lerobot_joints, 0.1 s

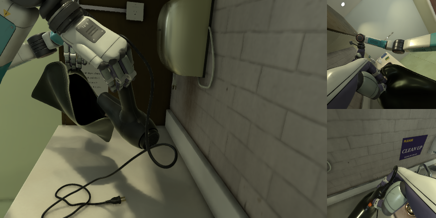R joints 121 80 -53 62 66 -99 46, 414 -684 411, 50 37 -78, 50 -86 -10, 24, tips 15 24 123, 23 64 123, 3 63 123, -12 57 120, -28 59 108. L joints 121 -12 -77 54 143 -66 -41, 380 -322 381, -12 -29 -95, 36 88 -32, 0, tips 14 -42 122, 22 -51 120, 4 -50 124, -13 -48 120, -28 -50 106. Torso joints 357. Camera 221 -1166 497, 51 81 -28, 86 -51 8
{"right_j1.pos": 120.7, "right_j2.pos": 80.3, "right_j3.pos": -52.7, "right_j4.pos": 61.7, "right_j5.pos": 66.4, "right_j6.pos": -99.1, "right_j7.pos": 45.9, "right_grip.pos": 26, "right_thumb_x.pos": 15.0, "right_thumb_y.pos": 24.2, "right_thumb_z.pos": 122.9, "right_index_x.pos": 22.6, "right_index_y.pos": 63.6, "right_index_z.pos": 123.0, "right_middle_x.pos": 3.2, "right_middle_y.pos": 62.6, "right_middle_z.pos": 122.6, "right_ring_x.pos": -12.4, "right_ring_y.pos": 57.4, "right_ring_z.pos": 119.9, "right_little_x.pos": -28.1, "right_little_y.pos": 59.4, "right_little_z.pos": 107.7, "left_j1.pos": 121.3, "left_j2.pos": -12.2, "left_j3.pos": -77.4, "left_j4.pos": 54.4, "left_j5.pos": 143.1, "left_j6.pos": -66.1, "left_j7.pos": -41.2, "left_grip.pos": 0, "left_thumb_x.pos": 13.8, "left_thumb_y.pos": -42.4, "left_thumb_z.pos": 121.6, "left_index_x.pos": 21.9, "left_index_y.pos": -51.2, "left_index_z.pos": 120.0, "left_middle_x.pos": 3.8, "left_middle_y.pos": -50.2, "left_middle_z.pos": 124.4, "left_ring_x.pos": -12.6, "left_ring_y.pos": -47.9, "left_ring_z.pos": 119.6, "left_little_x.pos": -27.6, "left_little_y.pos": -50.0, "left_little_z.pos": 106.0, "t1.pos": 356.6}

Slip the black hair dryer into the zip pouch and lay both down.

{"right_j1.pos": 120.8, "right_j2.pos": 80.3, "right_j3.pos": -52.5, "right_j4.pos": 61.6, "right_j5.pos": 66.6, "right_j6.pos": -99.2, "right_j7.pos": 45.9, "right_grip.pos": 10, "right_thumb_x.pos": 21.3, "right_thumb_y.pos": 69.9, "right_thumb_z.pos": 99.2, "right_index_x.pos": 19.7, "right_index_y.pos": 37.7, "right_index_z.pos": 113.5, "right_middle_x.pos": 4.7, "right_middle_y.pos": 48.4, "right_middle_z.pos": 117.3, "right_ring_x.pos": -12.4, "right_ring_y.pos": 54.0, "right_ring_z.pos": 119.9, "right_little_x.pos": -27.5, "right_little_y.pos": 56.5, "right_little_z.pos": 107.8, "left_j1.pos": 121.3, "left_j2.pos": -12.1, "left_j3.pos": -77.4, "left_j4.pos": 54.6, "left_j5.pos": 143.1, "left_j6.pos": -66.0, "left_j7.pos": -41.1, "left_grip.pos": 0, "left_thumb_x.pos": 22.0, "left_thumb_y.pos": -79.5, "left_thumb_z.pos": 96.8, "left_index_x.pos": 18.7, "left_index_y.pos": -29.2, "left_index_z.pos": 108.1, "left_middle_x.pos": 5.8, "left_middle_y.pos": -34.7, "left_middle_z.pos": 115.4, "left_ring_x.pos": -12.4, "left_ring_y.pos": -48.0, "left_ring_z.pos": 119.1, "left_little_x.pos": -27.6, "left_little_y.pos": -50.1, "left_little_z.pos": 106.0, "t1.pos": 356.7}
